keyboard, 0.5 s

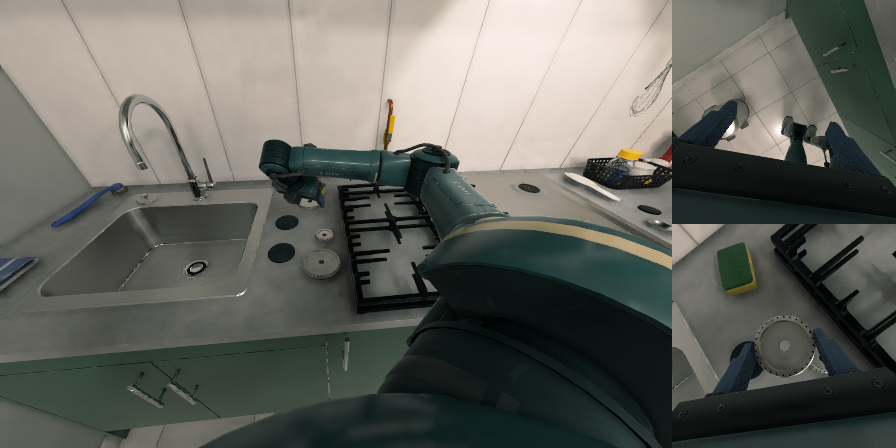R -77 345 551, 20 81 55, 94 1 -35, 71. L -457 278 -87, -17 98 12, 62 1 79, 110. Base. Head -44 38. Camera 452, 0 62 79, 100 0 0

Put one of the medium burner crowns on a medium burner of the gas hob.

R> d24 r20 s19 q20 x10
